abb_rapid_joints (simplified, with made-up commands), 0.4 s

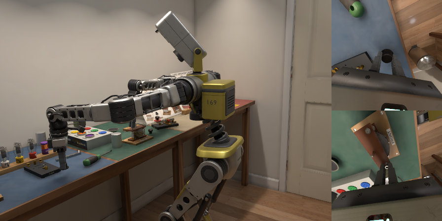R joints 85 6 -83 96 -98 88 -161, 379 87 99, 6 16 -99, -94 33 -1, 9. L joints 73 85 -79 82 89 -85 41, 378 554 56, 0 0 -100, -71 71 0, 27. Torso joints 346. Base. Camera -540 1303 501, 49 -84 -21, -87 -50 -4
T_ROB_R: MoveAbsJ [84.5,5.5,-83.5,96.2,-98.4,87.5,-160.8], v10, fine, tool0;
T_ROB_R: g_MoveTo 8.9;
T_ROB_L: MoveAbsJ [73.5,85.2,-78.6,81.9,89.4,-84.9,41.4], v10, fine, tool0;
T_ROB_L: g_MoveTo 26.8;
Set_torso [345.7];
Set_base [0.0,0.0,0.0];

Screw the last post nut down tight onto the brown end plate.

T_ROB_R: MoveAbsJ [85.1,5.3,-83.1,95.9,-97.5,88.2,-160.8], v10, fine, tool0;
T_ROB_R: g_MoveTo 0.2;
T_ROB_L: MoveAbsJ [73.5,85.3,-78.6,82.0,89.3,-85.0,41.4], v10, fine, tool0;
T_ROB_L: g_MoveTo 11.7;
